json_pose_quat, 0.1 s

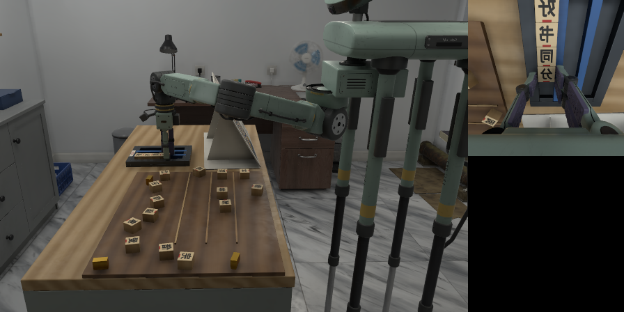R 749 -82 41, 1 0 -100, 4 -100 0, 33. Base. Camera 519 1206 508, 0 -94 -35, -100 0 0
{"arm": {"position": [0.749, -0.082, 0.041], "rotation": [0.002, -1.000, -0.018, -0.004], "gripper": 0.033}, "base": [0.000, 0.000, 0.000]}

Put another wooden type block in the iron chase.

{"arm": {"position": [0.749, -0.082, 0.049]}}
